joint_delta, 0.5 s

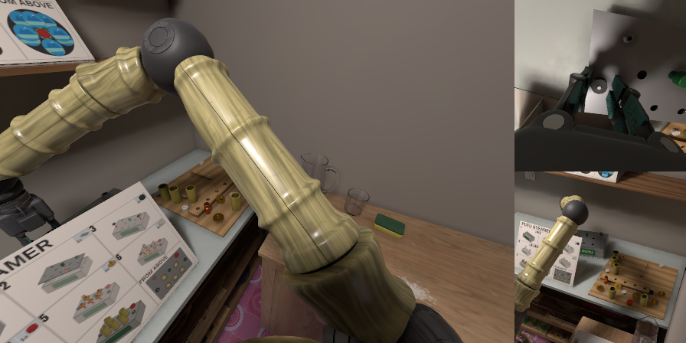R joints 127 -2 52 86 -44 -62 36, 712 209 113, -1 0 -100, 45 -89 -1, 35. Torso joints 532. Base. Camera 121 -53 569, 66 -50 -56, -60 -80 0

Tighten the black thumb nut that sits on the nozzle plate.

R499500500499500500499465 B500500500
